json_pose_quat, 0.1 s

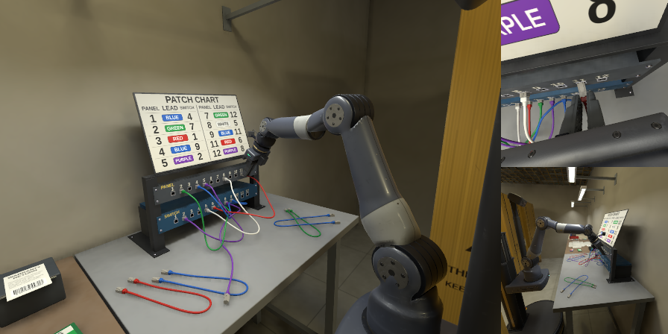R 674 -142 1044, 56 4 -83, 10 -100 2, 10. Base. Camera -25 585 1298, 66 -71 -22, -74 -68 -3
{"arm": {"position": [0.674, -0.142, 1.044], "rotation": [0.006, -0.955, -0.048, -0.292], "gripper": 0.010}, "base": [0.000, 0.000, 0.000]}

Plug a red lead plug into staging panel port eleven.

{"arm": {"position": [0.677, -0.145, 1.045], "rotation": [0.004, -0.957, -0.044, -0.288], "gripper": 0.000}}
